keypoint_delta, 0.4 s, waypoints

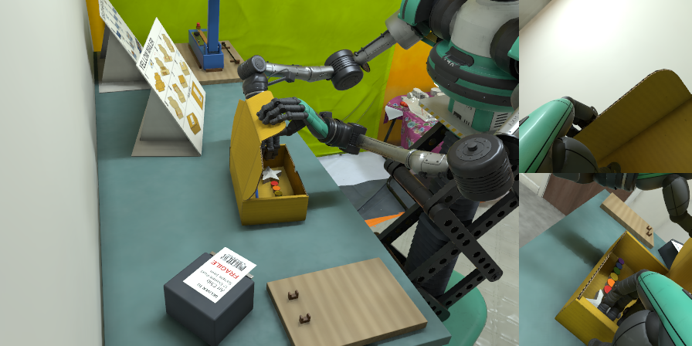R 50 633 1039, 3 100 -6, 30 -7 -95, 29, tips 15 23 124, 22 67 125, 4 68 125, -13 64 122, -27 69 109. L 34 481 905, -93 25 -26, 24 97 7, 29, tips 14 -28 123, 21 -71 125, 4 -72 125, -13 -70 122, -29 -73 110. Base. Camera 689, 2 56 83, 100 -4 0

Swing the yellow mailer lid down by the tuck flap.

R500500500498500504501500496t500501500i499502500m500501500r500505500l499503500 L501498501505512501500504499t501503501i500502501m500503501r501499500l502499499 B500500500
